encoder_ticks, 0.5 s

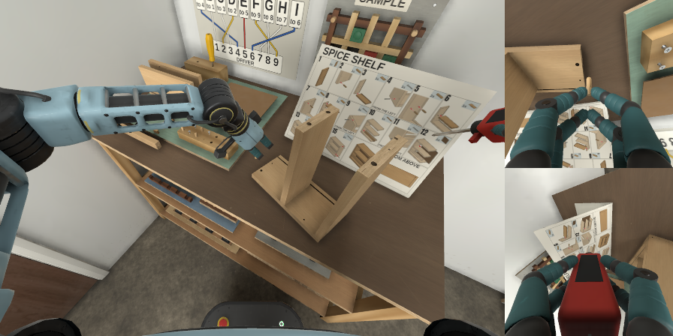R joints 146 107 -95 133 -87 100 66, 363 -402 320, 64 0 -76, -59 64 -49, 29, tips 19 -22 130, 19 23 130, -19 26 130, -19 -25 130. L joints 97 27 -102 98 -96 52 111, 529 -23 99, 32 -40 -86, 80 60 2, 3, tips 19 10 131, 19 -10 131, -19 -7 131, -19 4 131. Torso joints 623. Base. Head 0 52. Camera 128 -2 516, 62 0 -79, 0 -100 0
3706,3269,970,3560,1064,3191,2800,29,19,-22,130,19,23,130,-19,26,130,-19,-25,130,3150,2359,890,3160,951,2637,3307,3,19,10,131,19,-10,131,-19,-7,131,-19,4,131,623,0,0,2048,2048,2639

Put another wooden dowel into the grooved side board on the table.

3707,3269,971,3560,1065,3192,2801,14,18,13,111,21,-28,86,-17,-28,85,-17,29,86,3122,2349,863,3201,846,2590,3433,0,19,7,130,19,-4,128,-19,-3,129,-19,0,128,623,0,0,2048,2047,2639
